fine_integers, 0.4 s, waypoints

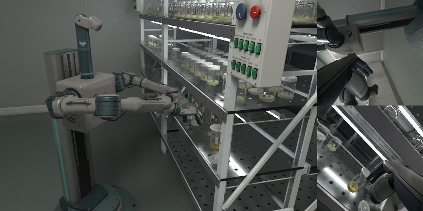R 553 225 163, 37 25 -90, 63 65 44, 22, tips 15 29 122, 21 66 123, 4 66 123, -12 66 119, -27 69 108. L 318 301 126, 55 -69 -48, 71 69 -18, 34, tips 15 -23 122, 21 -72 123, 4 -73 123, -13 -72 120, -28 -74 108. Camera 940 -923 729, -43 83 -36, 88 47 0
55317,22523,16343,10929,26160,5518,2212,1527,2892,12201,2132,6597,12299,391,6611,12264,-1239,6649,11925,-2744,6866,10810,31829,30092,12599,7289,20129,-6654,3411,1497,-2298,12180,2065,-7164,12316,425,-7254,12272,-1260,-7241,11973,-2767,-7445,10769

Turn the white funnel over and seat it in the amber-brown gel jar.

52856,20322,16543,10929,26211,5444,2177,1542,2899,12203,2135,6536,12242,349,6656,12262,-1236,6654,11923,-2730,6865,10821,31878,30130,12493,7389,20083,-6522,3510,1489,-2294,12160,2068,-7158,12316,428,-7260,12269,-1250,-7277,11992,-2770,-7467,10810
